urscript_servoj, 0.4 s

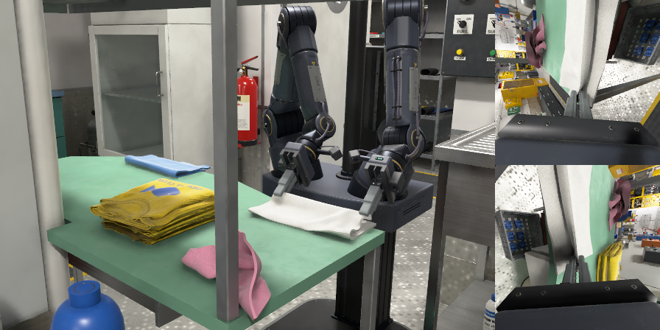R joints -65 45 -13 122 -106 42 52, 424 77 890, 82 8 -57, 57 5 82, 4. L joints -50 22 -79 148 -30 -40 -75, 404 295 890, 82 8 -57, -57 -5 -82, 4. Torso joints 435. Base. Camera 1337 794 1267, -72 -65 -26, -67 74 0
servoj([-1.1404, 0.7819, -0.2198, 2.1250, -1.8438, 0.7407, 0.9161]) # right
rq_move(245) # right
servoj([-0.8766, 0.3816, -1.3792, 2.5855, -0.5258, -0.6992, -1.3169]) # left
rq_move(246) # left
set_torso([0.435])
set_base([0.000, 0.000, 0.0000])

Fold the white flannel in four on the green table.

servoj([-1.1476, 0.7780, -0.2170, 2.1272, -1.8276, 0.7470, 0.9094]) # right
rq_move(255) # right
servoj([-0.9013, 0.3628, -1.4096, 2.6012, -0.5286, -0.6973, -1.3332]) # left
rq_move(255) # left
